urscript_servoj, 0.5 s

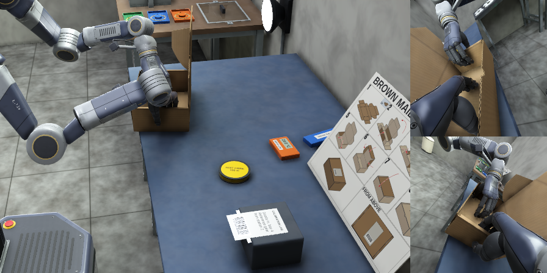R joints 23 42 -35 73 65 -89 -62, 529 -89 860, 2 14 -99, 16 98 14, 17, tips 16 36 122, 21 67 125, 4 68 125, -13 69 121, -28 66 109. L joints 29 41 -50 80 60 -80 -48, 516 77 835, 1 -2 -100, -29 96 -2, 96, tips 16 10 123, 21 -106 124, 4 -107 125, -12 -107 122, -28 -105 102. Torso joints 552. Base. Camera 506 -1357 1638, 11 83 -55, 99 -13 0
servoj([0.4086, 0.7306, -0.6025, 1.2814, 1.1350, -1.5525, -1.0904]) # right
rq_move(210) # right
set_thumb([0.016, 0.036, 0.122]) # right
set_index([0.021, 0.067, 0.125]) # right
set_middle([0.004, 0.068, 0.125]) # right
set_ring([-0.013, 0.069, 0.121]) # right
set_little([-0.028, 0.066, 0.109]) # right
servoj([0.5043, 0.7207, -0.8763, 1.3957, 1.0525, -1.4046, -0.8363]) # left
rq_move(0) # left
set_thumb([0.016, 0.010, 0.123]) # left
set_index([0.021, -0.106, 0.124]) # left
set_middle([0.004, -0.107, 0.125]) # left
set_ring([-0.012, -0.107, 0.122]) # left
set_little([-0.028, -0.105, 0.102]) # left
set_torso([0.552])
set_base([0.000, 0.000, 0.0000])

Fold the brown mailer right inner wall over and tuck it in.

servoj([0.4143, 0.7206, -0.5938, 1.2792, 1.1435, -1.5443, -1.0991]) # right
rq_move(255) # right
set_thumb([0.017, 0.054, 0.116]) # right
set_index([0.021, 0.049, 0.119]) # right
set_middle([0.004, 0.060, 0.122]) # right
set_ring([-0.013, 0.066, 0.120]) # right
set_little([-0.028, 0.063, 0.109]) # right
servoj([0.5036, 0.7171, -0.8787, 1.3871, 1.0487, -1.4015, -0.8380]) # left
rq_move(24) # left
set_thumb([0.016, 0.007, 0.124]) # left
set_index([0.021, -0.107, 0.124]) # left
set_middle([0.003, -0.103, 0.127]) # left
set_little([-0.028, -0.104, 0.102]) # left
set_base([0.000, 0.000, -0.0001])
